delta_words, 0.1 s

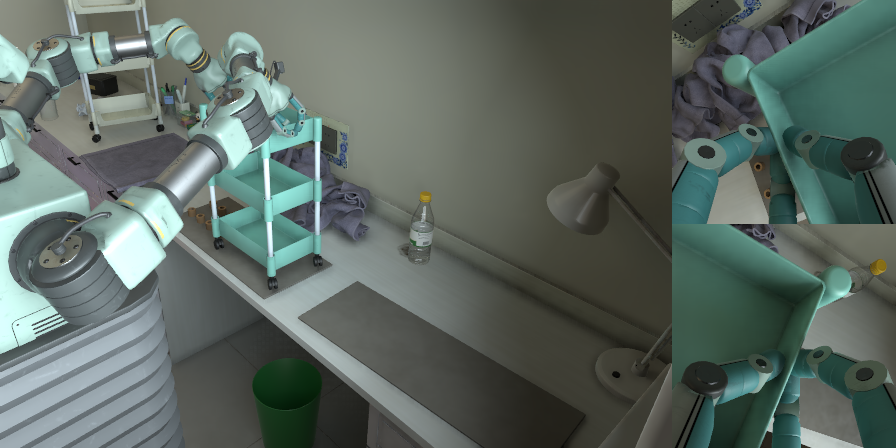R -94 492 1280, 42 82 39, 67 0 -74, 0, tips 0 -8 146, 8 5 145, -5 5 146. L -257 492 1468, 46 78 42, 67 0 -74, 1, tips 0 8 146, 6 -5 145, -7 -5 145. Base. Camera 1699, 1 51 86, 100 -2 0

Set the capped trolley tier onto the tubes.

R left 1 down 5 open 5t499519488i494488494m511482488 L right 1 down 7 near 1 tipaway 0 open 4t500480487i494515493m505514493 B500500500
